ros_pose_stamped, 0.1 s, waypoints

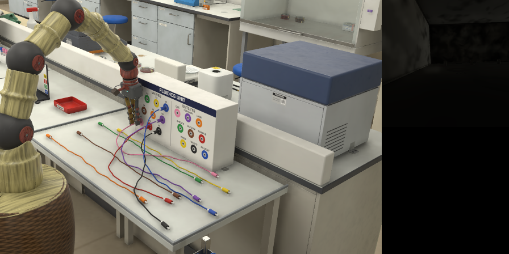R 660 206 75, 14 0 -99, 1 -100 0, 12. Base. Camera -499 -1369 889, 63 67 -39, 74 -67 4
pose: {position: {x: 0.6597, y: 0.2061, z: 0.0746}, orientation: {x: -0.997, y: -0.005, z: -0.071, w: 0.001}}
gripper: {position: 0.0123}
base: {forward: 0.0000, left: 0.0000, turn_left: 0.000}

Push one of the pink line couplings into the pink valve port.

pose: {position: {x: 0.6589, y: 0.2058, z: 0.0747}, orientation: {x: -0.998, y: -0.006, z: -0.070, w: 0.000}}
gripper: {position: 0.0244}
base: {forward: -0.0001, left: 0.0011, turn_left: 0.000}
